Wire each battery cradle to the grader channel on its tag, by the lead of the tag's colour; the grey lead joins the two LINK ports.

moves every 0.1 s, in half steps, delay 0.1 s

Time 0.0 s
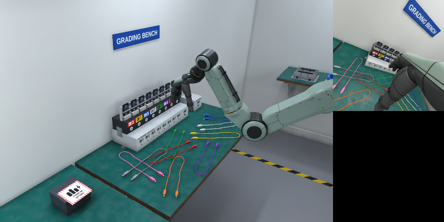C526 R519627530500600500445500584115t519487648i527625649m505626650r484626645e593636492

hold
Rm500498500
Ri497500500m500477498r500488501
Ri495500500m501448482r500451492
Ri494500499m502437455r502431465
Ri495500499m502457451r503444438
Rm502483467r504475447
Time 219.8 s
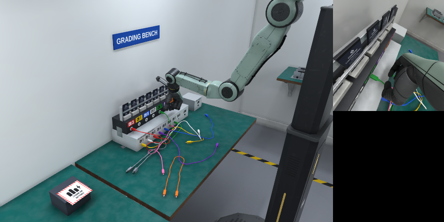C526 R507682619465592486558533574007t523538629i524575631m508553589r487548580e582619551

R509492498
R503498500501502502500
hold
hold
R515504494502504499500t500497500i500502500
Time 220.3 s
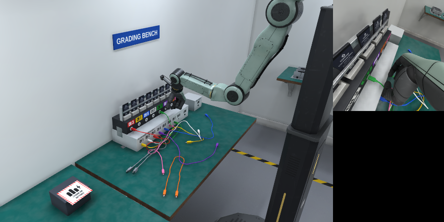C526 R509680619460591491558534574007t523538629i524575631m508553589r487548580e586622547

R535508484503508498500i500503500
R558512474506518495500t500497500
R575514469510528493500
R588520464513538488500
R597524460515546484500
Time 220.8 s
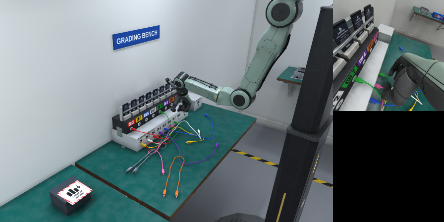C526 R520682614462593500569528567011t522535629i524578631m508553589r487548580e594625541

R598530457516548481500
R593534461512548479500
R579538469508542481500
R565542474507534482500
R549546479505526486500
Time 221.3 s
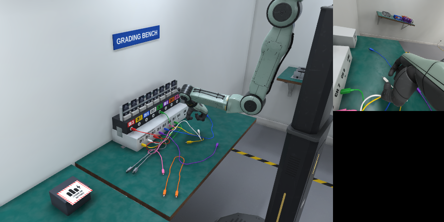C526 R547691605483595525594508534012t522535629i524578631m508553589r487548580e603627533

R532544486503518490500
R517538492500512493500
R508530497499508496500
R503516498
hold
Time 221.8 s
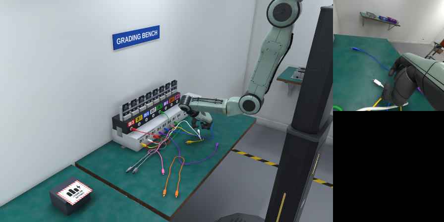C526 R555702602496596529598499518012t522535629i524578631m508553589r487548580e600627534

hold
hold
R499518518
R496538535
R495548536500502500500
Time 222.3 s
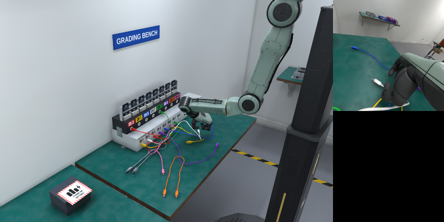C526 R556704603496596529598499518012t522535629i524578631m508553589r487548580e599626535

R496548528
R498540514
R500528503t500502500i500498500
Rt499505500i500495500
R502510499t500504501
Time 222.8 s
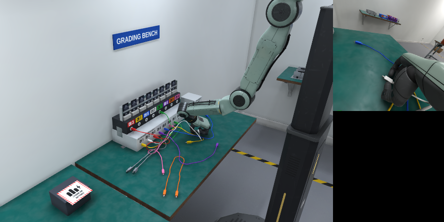C526 R555715609496596529599499517011t522535628i524578630m508553589r487548580e592624541

R503510500499500498500i500495500
R504510499i501495500
Ri501495500
Rt500503501i501495500
Ri500495500
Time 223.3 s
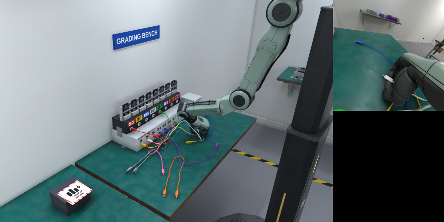C526 R554715609496596529599499517005t523538628i524571631m508553589r487548580e592624541

Rt499504501i500495500
Rt500502500i500498499
Rt500507497i501494496m500500497r500501497
Rt501512495i502489493m500500496r500500496
Rt501513495i502488493m500500496
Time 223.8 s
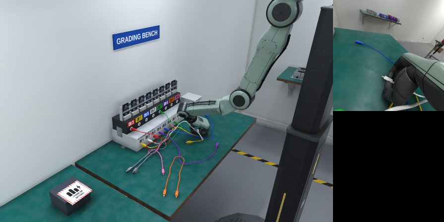C526 R554715609496596529599499517002t523539627i525567630m508553588r486548579e592624541

Rt501513496i502488494m500500496r500500497
Rm500500496r500500497
Rm500500496r500500497
Rm500500496r500501497
R502504499m500500496r500501497
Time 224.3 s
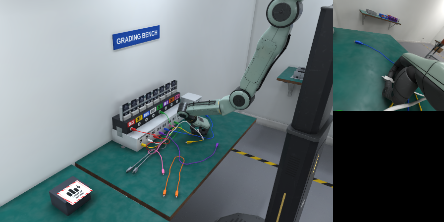C526 R555715609496596529599499517000t523541627i525566630m508553581r487548573e591624541

R502488499
R499466498500498500500m500501497r500501497
R484440492500492503500t502510496
R470424483498486504500t502508497i502490495r500501498
R447418472498478507500t502511496i503488494r500502498
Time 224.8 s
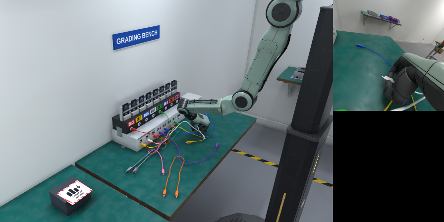C526 R553708608495596528598499520000t522541627i525566630m508554576r486550569e595625538

R426422468494472509500t502513495i503486493
R409432471493468510500t502514494i501485491
R397442479494466512500
R391454491494464512500t503515494
R390466500491466512500
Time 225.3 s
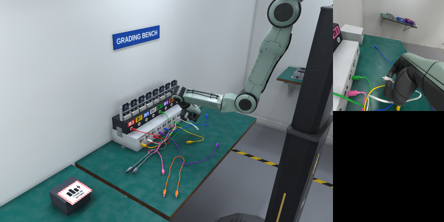C526 R531688601480596521589509545000t521541628i525566631m508554576r486552567e595626535

R399478505492470509500
R410486510493476508500
R424496512495482506500
R437506512495486504500
R455514513497490502500
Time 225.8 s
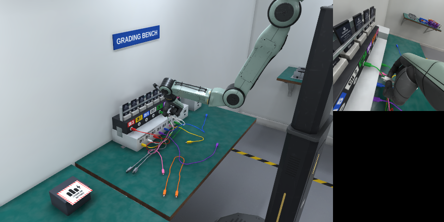C526 R504682602469595508574519565000t521542628i525566631m508554576r486552567e581621540

R470516513
R486510508500498503500
hold
Rt503513495i503486492
Rt502508497i502490495
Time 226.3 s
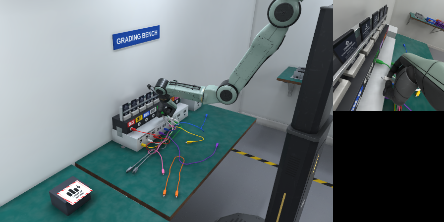C526 R496685604468594504570521568000t521542628i525566631m508554576r486552567e575618543

Rt502506498i502492496
hold
hold
hold
hold
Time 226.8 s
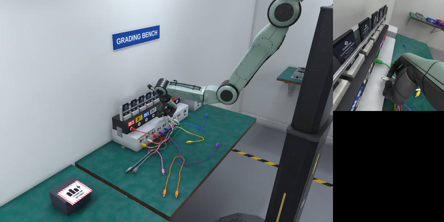C526 R497685604467594505570521568000t521541628i526566632m508554576r486552567e575618543

hold
R486504508
R470508517500502500500
R472514519500504500500t502508497i501491495
R478520514t502509496i501490494
R484518512500502500500t502511496i501488493
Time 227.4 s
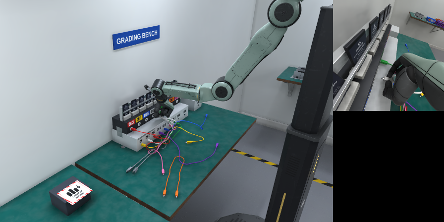C526 R492688607468594505571521567000t521541628i525566632m508554576r486552567e570615546

R487510510t502512495i502487492
R490504507t503513494i503486491
R492500506t502509496i502489494
R492498506t502507498i502492496
R494500505
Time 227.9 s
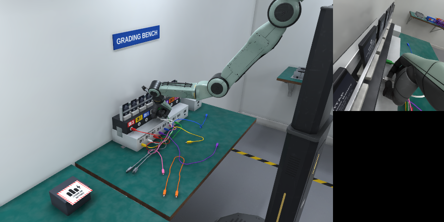C526 R488690610468594505572521566000t521541628i525566632m508554576r486552567e564612548

hold
Rt502508497i501490494
Rt502510496i501489493
Rt503511495i502487492
Rt503513495i503486492
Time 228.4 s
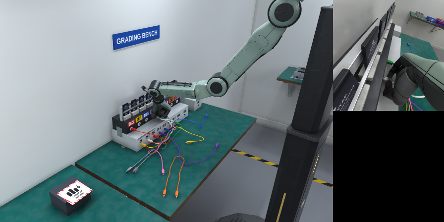C526 R488690610468594505572521566000t521541628i525566632m508554576r486552567e564611549

R496498501t504517492i504482489r500499501
R492498503t505526485i506475481m500500501
R489496506t506529483i507472478
R486496508t507529482
R484496509i507471477m500500499
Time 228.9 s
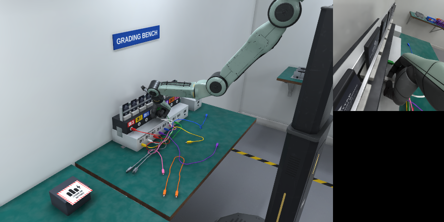C526 R487690610468595505572521566000t520543628i525566632m508554577r486551568e563611549

hold
R488498507
hold
hold
R486498508
R484498509
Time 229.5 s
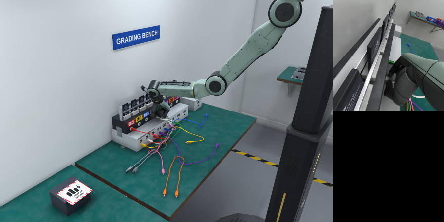C526 R487690610468594505572521566000t520543628i525567632m508554576r486551568e562610550

R482496509
R482496509
hold
R483498510
hold
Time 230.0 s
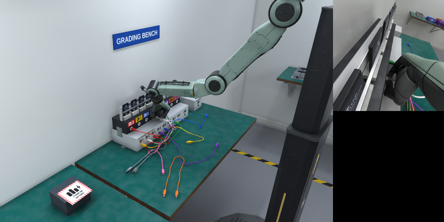C526 R487690611468595506572521566000t519543627i525567631m508554576r486551568e561609550

hold
hold
hold
hold
R494498502
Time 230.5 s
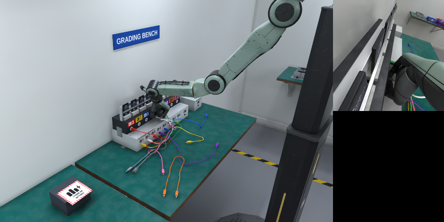C526 R486690611468594506572521566000t519543628i525567631m508554576r486551568e561609550

R499498498t505522487i505477484
R500498497t502508497i502491496
Rt499500500i500499500
Rt500499500i499500500
R498500497i500500499
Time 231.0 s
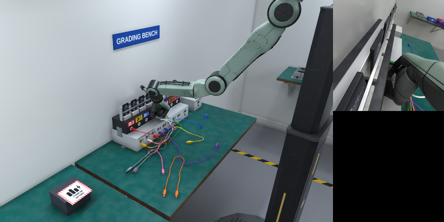C526 R486689611467594506572521566000t519542628i525568633m508554576r486551568e562610550

Rt500499499i500500499
Rt500497499i500502499
Rt501493500i499507499m500499504r500499503
Rt502494501i499508498m500499507r500498507
Rt502498501m500500507r500497508
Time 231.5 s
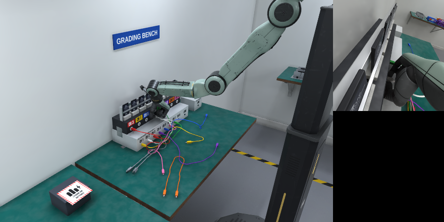C526 R486690611467594505572521567008t520536628i524574631m508553578r486550570e562610550

R503500500502498499500t502501501i500501500m500500507r500499507
R511500494500492500500t501502500m499500506r500500505
R519502488500486500500m499499505r500500503
R523502488500484500500i500499500m500500503
R520502490500486500500i500498500
